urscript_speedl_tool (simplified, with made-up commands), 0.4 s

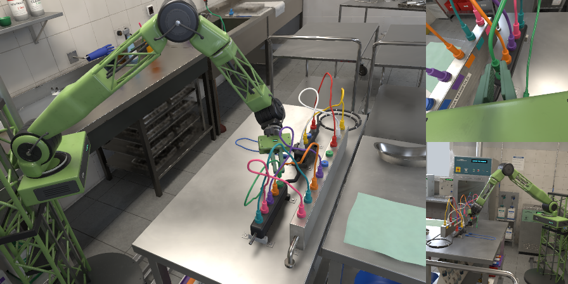R 140 708 886, 0 51 -86, -100 0 0, 13. Base. Camera 829, -6 53 85, 99 12 0

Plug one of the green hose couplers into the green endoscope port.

speedl(in_tool([-0.001, -0.001, 0.002, 0.00, 0.00, -0.01]), a=5)
rq_move(254)
set_base([0.000, 0.000, 0.000])
